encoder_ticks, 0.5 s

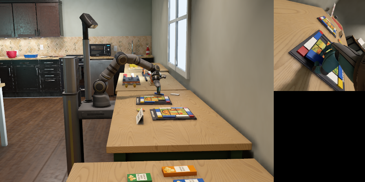R joints 6 31 28 88 -50 83 130, 511 15 34, 7 0 -100, -5 -100 0, 12, tips 14 22 90, 15 57 92, 5 38 53. Torso joints 453. Base. Camera 259 -2117 476, 4 98 -19, 100 -4 -1
2111,2401,2369,3049,1484,2995,3524,12,14,22,90,15,57,92,5,38,53,453,0,0,2048

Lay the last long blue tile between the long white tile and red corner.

2105,2415,2362,3052,1485,2991,3549,0,15,26,89,15,52,90,5,38,53,453,0,0,2048
